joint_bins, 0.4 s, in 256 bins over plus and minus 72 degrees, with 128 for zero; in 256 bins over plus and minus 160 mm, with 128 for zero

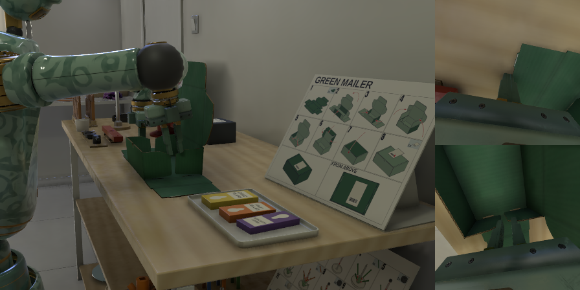R joints 113 35 -95 116 118 -103 24, 497 -115 77, 16 0 -99, 99 0 16, 17. L joints 98 57 -88 111 119 -109 88, 500 278 12, -1 3 -100, -2 -100 -3, 0. Torso joints 186. Base. Camera 149 -1299 332, 36 91 -19, 93 -37 0

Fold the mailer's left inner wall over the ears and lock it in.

128 128 128 128 128 128 128 46 130 130 130 129 131 128 126 0 128 128 128 128
